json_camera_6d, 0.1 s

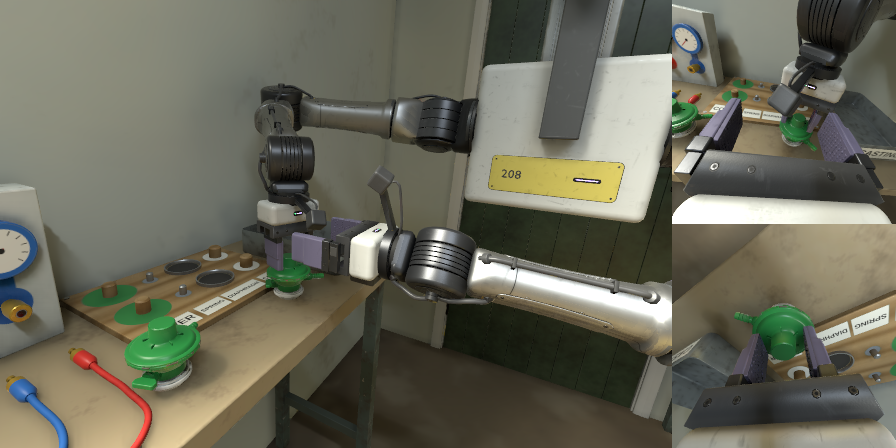R -84 59 594, -4 96 27, -74 15 -65, 46. L -21 21 494, -87 -17 47, 49 -21 84, 94. Base. Camera 294, 4 -96 -27
{"right": {"position": [-0.084, 0.059, 0.594], "rotation": [0.667, 0.227, -0.710, -0.744, 0.150, -0.651], "gripper": 0.046}, "left": {"position": [-0.021, 0.021, 0.494], "rotation": [0.040, -0.963, -0.267, 0.494, -0.213, 0.843], "gripper": 0.094}, "base": [0.000, 0.000, 0.000]}

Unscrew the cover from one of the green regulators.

{"right": {"position": [-0.084, 0.059, 0.594], "rotation": [0.667, 0.226, -0.710, -0.744, 0.150, -0.651], "gripper": 0.006}, "left": {"position": [-0.021, 0.021, 0.494], "rotation": [0.040, -0.963, -0.267, 0.494, -0.213, 0.843], "gripper": 0.094}, "base": [0.000, 0.000, 0.000]}
